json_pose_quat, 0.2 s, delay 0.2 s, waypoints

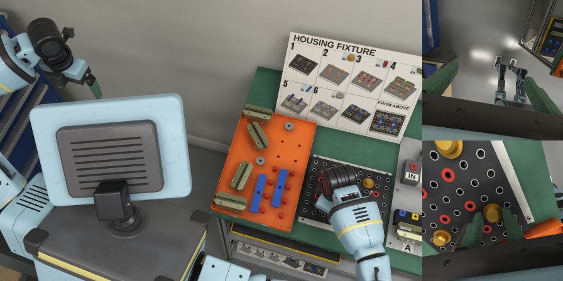R 422 -434 47, 0 0 -100, -97 22 0, 33. L 414 293 361, 0 0 -100, 0 -100 0, 110. Base. Camera -37 -343 1294, 40 22 -89, 35 -93 -8
{"right": {"position": [0.422, -0.434, 0.047], "rotation": [0.001, -0.623, 0.783, 0.000], "gripper": 0.033}, "left": {"position": [0.414, 0.293, 0.361], "rotation": [0.000, 1.000, 0.001, 0.000], "gripper": 0.110}, "base": [0.000, 0.000, 0.000]}

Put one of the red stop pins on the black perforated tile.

{"right": {"position": [0.431, -0.420, 0.089]}, "base": [-0.001, 0.000, -0.001]}
